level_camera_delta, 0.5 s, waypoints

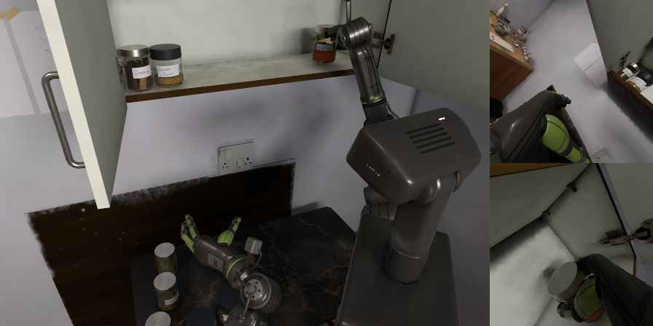R 263 203 1149, -57 31 76, 80 1 60, 66, tips 15 9 124, 21 89 126, 4 91 125, -13 92 121, -27 89 109. L -79 528 614, -3 0 100, 100 4 3, 96, tips 16 13 123, 21 -106 124, 4 -106 125, -13 -107 122, -28 -105 102. Camera 1000, 0 51 86, 100 0 0

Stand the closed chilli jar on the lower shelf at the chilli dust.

R501506500500500500485t503534494i500481499m500490499r500495500l500500500 L500500500t500500500i500500500m500500500r500500500l500500500
